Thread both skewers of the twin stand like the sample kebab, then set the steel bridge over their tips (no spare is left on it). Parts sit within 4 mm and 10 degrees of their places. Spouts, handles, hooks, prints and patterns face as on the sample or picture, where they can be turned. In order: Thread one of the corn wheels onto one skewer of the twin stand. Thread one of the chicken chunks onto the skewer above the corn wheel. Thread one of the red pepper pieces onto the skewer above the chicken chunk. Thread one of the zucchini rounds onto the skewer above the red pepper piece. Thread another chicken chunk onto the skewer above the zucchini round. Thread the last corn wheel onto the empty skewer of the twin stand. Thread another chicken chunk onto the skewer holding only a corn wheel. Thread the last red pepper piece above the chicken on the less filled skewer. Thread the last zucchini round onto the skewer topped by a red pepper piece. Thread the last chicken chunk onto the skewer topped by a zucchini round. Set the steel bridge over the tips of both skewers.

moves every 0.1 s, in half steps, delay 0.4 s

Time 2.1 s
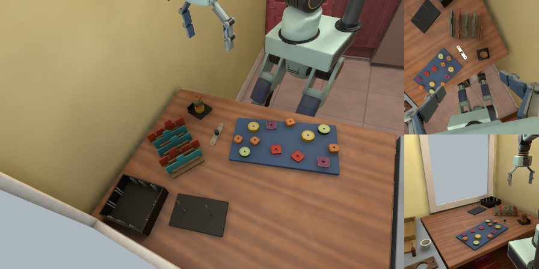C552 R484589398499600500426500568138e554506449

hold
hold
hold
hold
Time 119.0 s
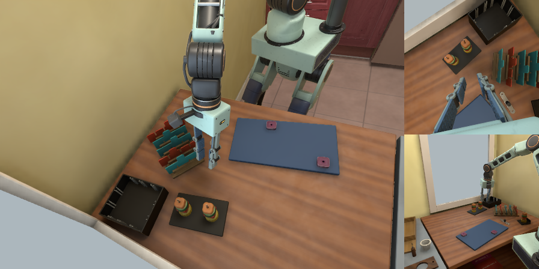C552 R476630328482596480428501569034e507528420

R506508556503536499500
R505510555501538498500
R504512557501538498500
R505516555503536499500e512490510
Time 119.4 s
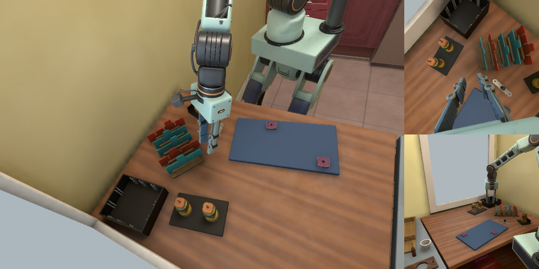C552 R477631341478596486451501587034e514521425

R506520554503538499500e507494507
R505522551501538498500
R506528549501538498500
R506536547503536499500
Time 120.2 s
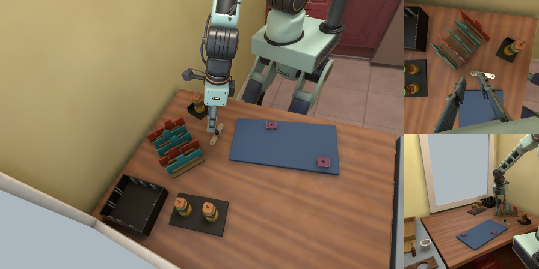C552 R479638365476597501506501600034e521516429

R500538504
R502524501
hold
R500502500
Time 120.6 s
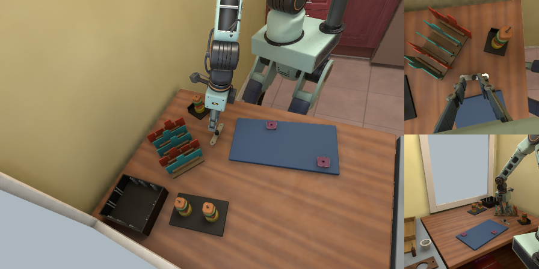C552 R479650372476597506526500597034e519519424

hold
hold
hold
R497508501
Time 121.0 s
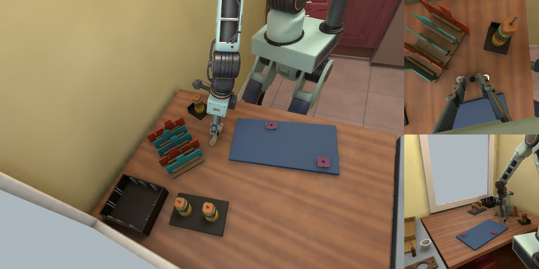C552 R480656373477597506526500597034e518521421

R496518502
R497524501
R500524500
R500518500
R500512500
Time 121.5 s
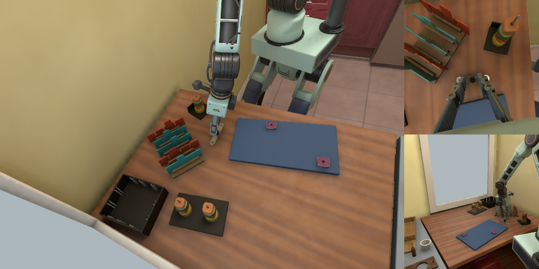C552 R479657373477597506526500597034e517522421

hold
R500502500
R500500500500500500477
hold
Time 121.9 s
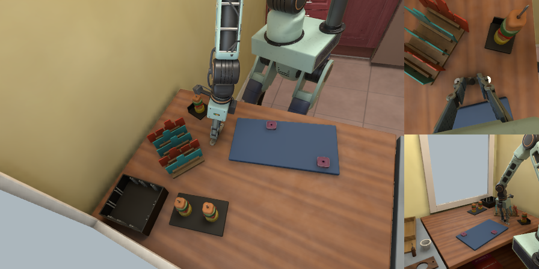C552 R479662373477597506526500597034e516524418

hold
hold
hold
hold
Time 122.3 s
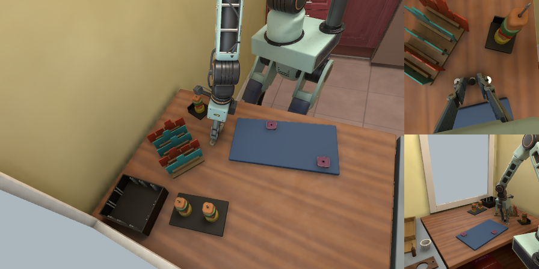C552 R479662373476597506526500597029e516524417

R500500500500500500494
hold
hold
hold
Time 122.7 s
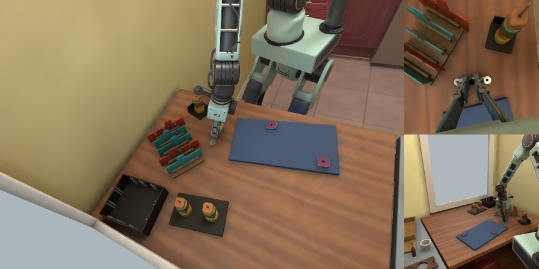C552 R479662373477597506526500597015e516524417

hold
R500490500
R500476500
R500454500
R498436496500498500500e513474539
R495430485500486500500
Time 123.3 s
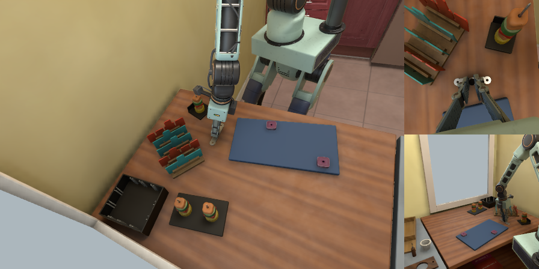C552 R479662373477597506526500597015e516524417

R494434477500474500500
R493448470500468500500
R493458467500464500500
R491468466500464500500
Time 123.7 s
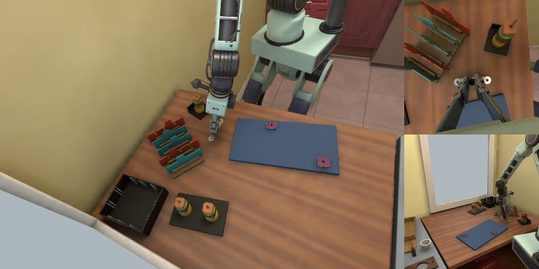C552 R479653373476597506525500597015e518520423

R490470460500464500500
R489476457500464500500
R489478455500462500500
R490482456498464499500
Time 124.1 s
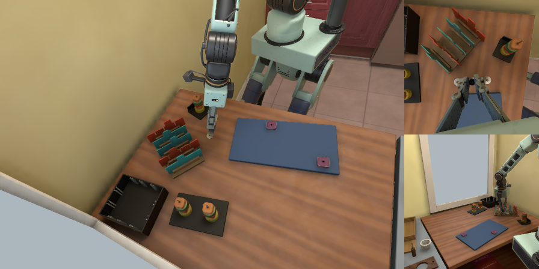C552 R477641367475597501502500600015e520517428

R489484455498464499500
R488486452500464500500
R488488452500462500500
R488492452497464501500e467520496
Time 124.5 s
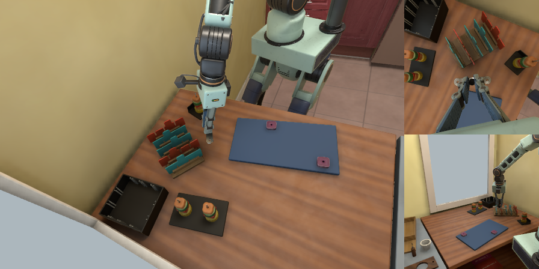C552 R475635358476597494474499597015e518518429

R489492450497464501500
R488492452500462500500
R491494451500462500500
R488496452498464499500
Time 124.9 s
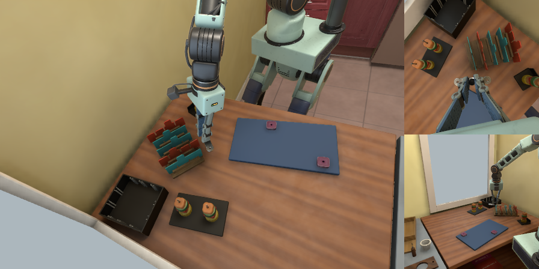C552 R473632348479597489449499586015e512521428

R488498452497464501500
R488498452497464501500
R489498450499464502500
R489498450500464500500
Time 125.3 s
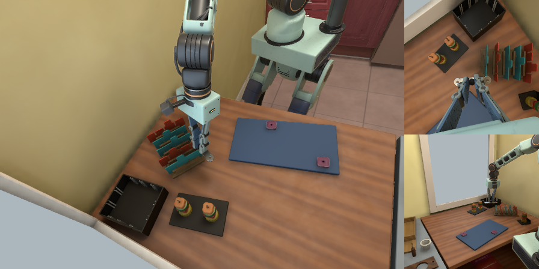C552 R471631337484597483427500568015e505526425

R489500450500464500500
R489500450497464501500
R489500447497464501500
R486498441500466500500
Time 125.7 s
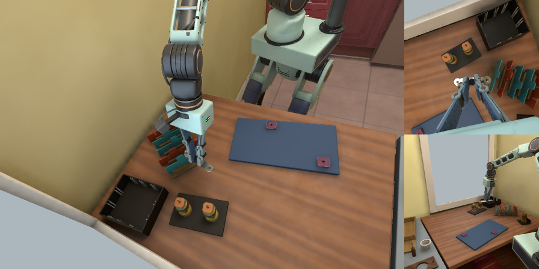C552 R468630326489597479411500546015e498534421

R486500434500470500500
R487502439499484502500
R486500448
R489498462
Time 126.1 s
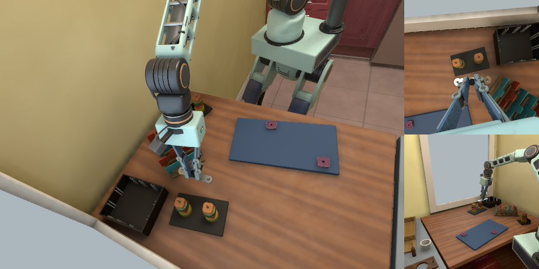C552 R465630315495597476402500520015e493544414

R495500478499500502500
R497498491
R499498497
hold
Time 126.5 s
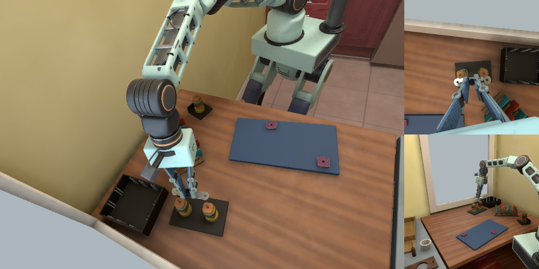C552 R463630302499597477400500506015e494558401

hold
hold
hold
R500502500
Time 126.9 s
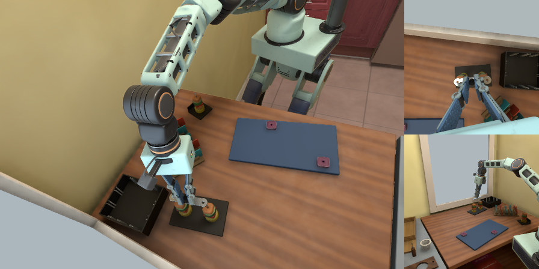C552 R462630299498597476400500506015e496561398

R502506501
R503508502
R503508502
R503510502
R502512501
R502512501
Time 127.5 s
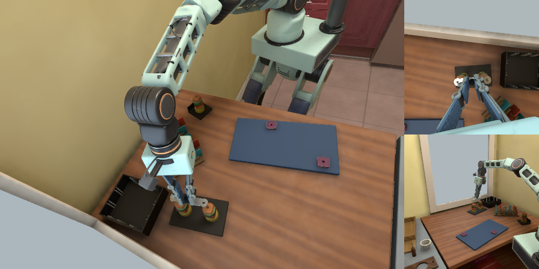C552 R462631300498597476400500506015e496561398

R500510500
R500510500
R500510500
R499512502
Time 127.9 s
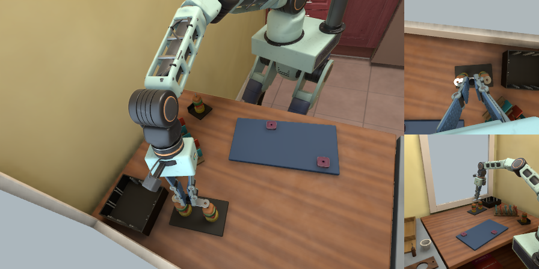C552 R463633300498597476400500506015e495561399

R499510502e491510503
R500510500e492510502
R500510500e497504501
R503510499
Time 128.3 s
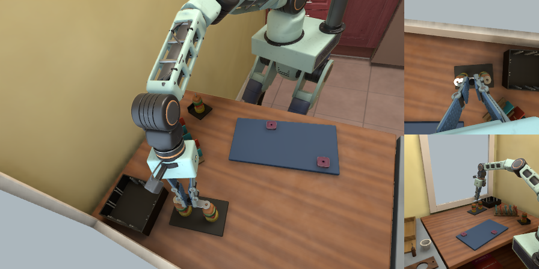C552 R463636300498597476400500506015e495561399

R500510500
R500512500
R500512500
R500510500
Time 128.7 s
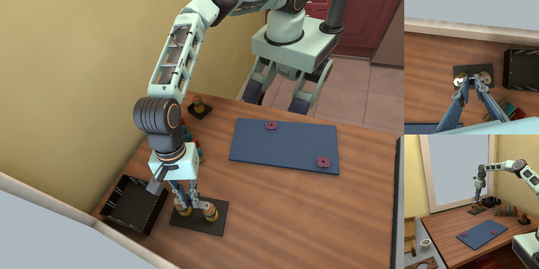C552 R463638300498597476400500506015e494563399

R500500500
hold
hold
hold
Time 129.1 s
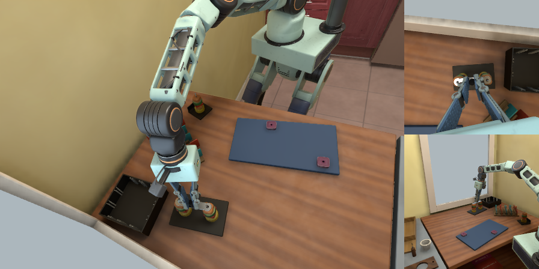C552 R463641300498597476400500506015e493564399

hold
hold
R500500500500500500513
hold
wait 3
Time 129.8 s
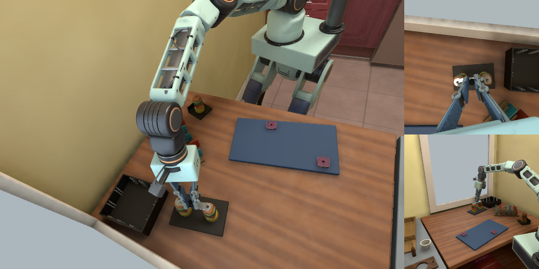C552 R463641300498597476400500506015e493564399

R500494500
R500484500
R500466500
R500446500
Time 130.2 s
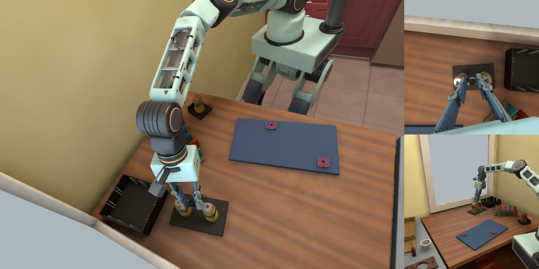C552 R463641300498597476400500506028e493564399

R502428508
R501416524
R501422543
R504442557
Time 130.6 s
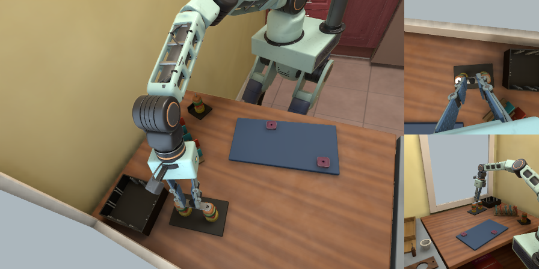C552 R463635300498597476400500506028e494562399

R504462557
R504474550
R502484537
R501490524
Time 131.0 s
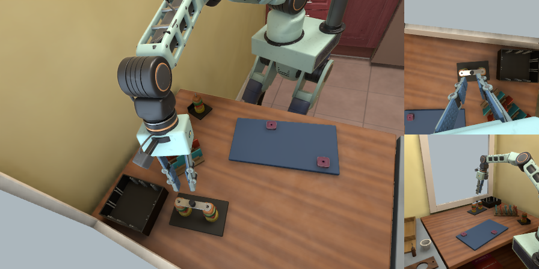C552 R463619306498597476400499506028e495553404

R502496511
R500498504
hold
hold
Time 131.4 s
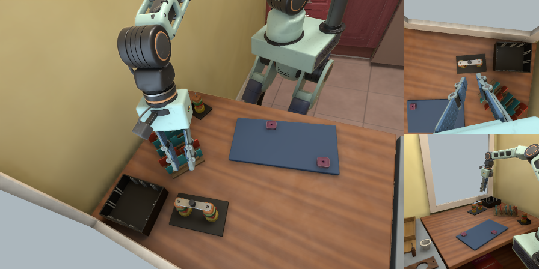C552 R464614316498597476400499506029e494542416

hold
hold
hold
hold
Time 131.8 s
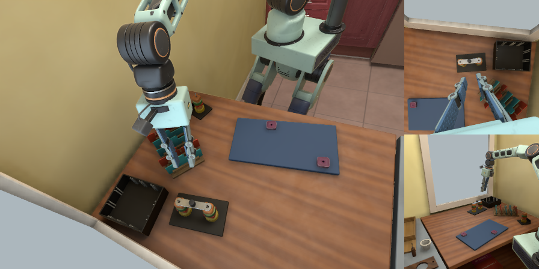C552 R464613317498597476400500506029e494541417

hold
hold
hold
hold
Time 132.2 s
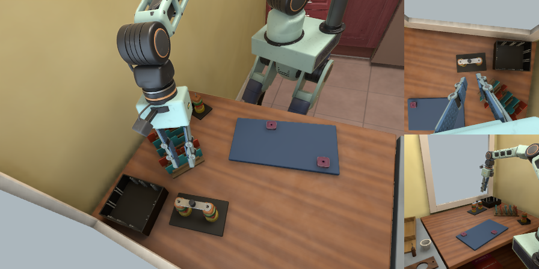C552 R464613317498597476400500506029e494541417

hold
hold
hold
hold
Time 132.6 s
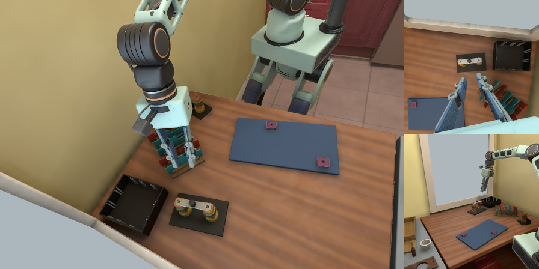C552 R464613317498597476400500506029e494541417

done
